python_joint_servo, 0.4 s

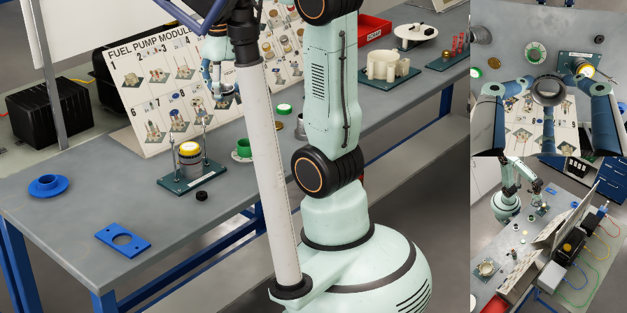R joints 4 -17 112 0 73 -68, 309 -18 205, 1 -1 -100, 43 90 0, 53, tips 0 -34 146, 30 17 146, -29 17 146. Torso joints 144. Base. Camera -821 972 910, 64 -57 -51, -69 -72 -5
arm.servo_j([0.062, -0.297, 1.950, 0.007, 1.278, -1.190])
arm.gripper.move(0.053)
arm.move_thumb(0.000, -0.034, 0.146)
arm.move_index(0.030, 0.017, 0.146)
arm.move_middle(-0.029, 0.017, 0.146)
torso.move(0.144)
base.move(0.000, 0.000, 0.000)

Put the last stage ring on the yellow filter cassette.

arm.servo_j([-0.248, -0.257, 1.944, -0.044, 1.248, -0.811])
arm.gripper.move(0.038)
arm.move_thumb(0.000, -0.027, 0.144)
arm.move_index(0.020, 0.011, 0.143)
arm.move_middle(-0.021, 0.012, 0.143)
